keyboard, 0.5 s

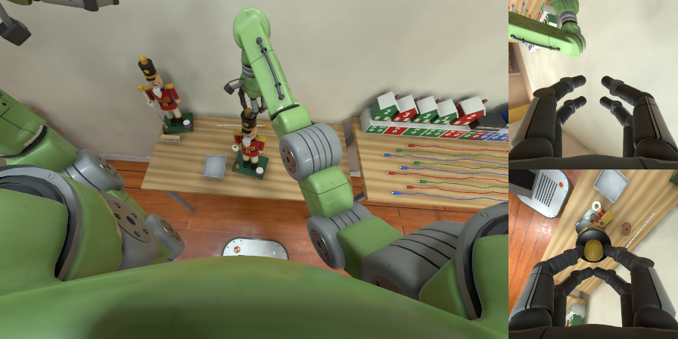R -3 509 471, 0 100 0, -51 0 86, 22, tips 18 -18 146, 18 20 146, -18 7 143, -18 -7 142. L -203 110 356, 67 30 68, -66 -19 73, 22, tips 18 19 146, 18 -19 147, -18 -18 146, -18 19 147. Base. Camera 931, 0 90 43, 100 0 0

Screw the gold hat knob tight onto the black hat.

R> d2 s5 e17 x17 thumb 0 7 -2 index 0 -9 -4 middle 0 -7 -3 ring 0 8 -3
